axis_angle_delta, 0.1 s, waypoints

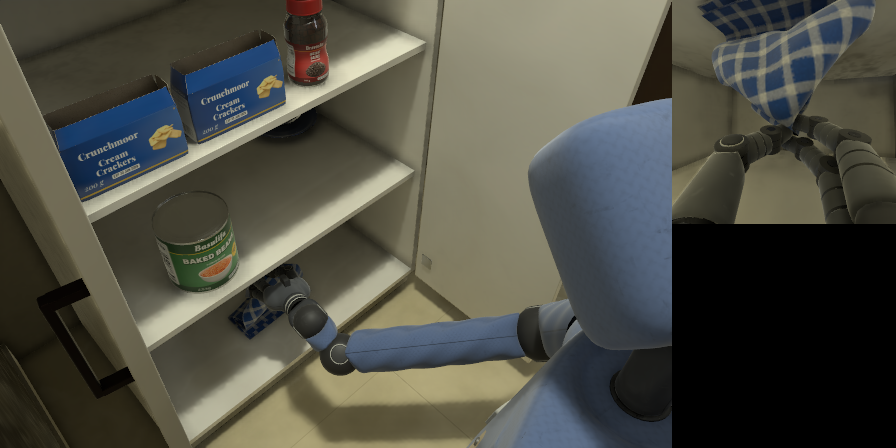R 887 -195 278, 93 -21 -31, 24 97 6, 0, tips 0 -1 174, 15 16 175, -15 5 178. Camera 40 305 1383, 54 -47 -70, -68 -74 -3

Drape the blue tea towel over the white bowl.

position: -7.7 0.6 2.3; rotation: -0.52 -0.77 -0.38 7.0; thumb: 0.0 2.4 -1.6; index: 0.0 -1.4 -0.6; middle: 0.0 -2.4 -1.3
